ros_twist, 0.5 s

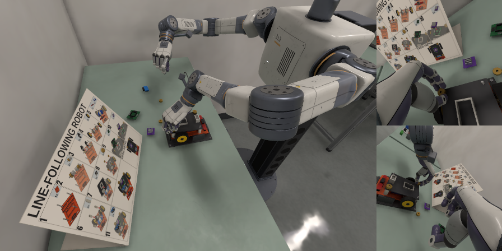R 538 -200 188, 12 32 -94, 35 87 34, 27, tips 17 18 106, 16 76 107, 6 44 74, -10 40 66, -22 39 59. L 556 46 88, 0 1 -100, -96 -26 0, 11, tips 16 -33 124, 24 -57 125, 6 -59 125, -10 -43 56, -22 -42 51. Base. Camera 646 549 657, -20 -65 -73, -97 25 4

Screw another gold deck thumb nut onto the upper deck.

right_twist: {linear: {x: 0.000, y: 0.000, z: 0.000}, angular: {x: 0.00, y: 0.00, z: 0.00}}
right_gripper: {position: 0.027}
right_thumb: {thumb_x: 0.000, thumb_y: 0.000, thumb_z: 0.000}
right_index: {index_x: 0.000, index_y: 0.000, index_z: 0.000}
right_middle: {middle_x: 0.000, middle_y: 0.000, middle_z: 0.000}
right_ring: {ring_x: 0.000, ring_y: 0.000, ring_z: 0.000}
right_little: {little_x: 0.000, little_y: 0.000, little_z: 0.000}
left_twist: {linear: {x: -0.004, y: 0.000, z: 0.000}, angular: {x: -0.01, y: 0.00, z: -1.76}}
left_gripper: {position: 0.000}
left_thumb: {thumb_x: 0.000, thumb_y: 0.000, thumb_z: 0.000}
left_index: {index_x: 0.000, index_y: 0.000, index_z: 0.000}
left_middle: {middle_x: 0.000, middle_y: 0.000, middle_z: 0.000}
left_ring: {ring_x: 0.000, ring_y: 0.000, ring_z: 0.000}
left_little: {little_x: 0.000, little_y: 0.000, little_z: 0.000}
cmd_vel: {linear: {x: 0.000, y: 0.000}, angular: {z: 0.000}}
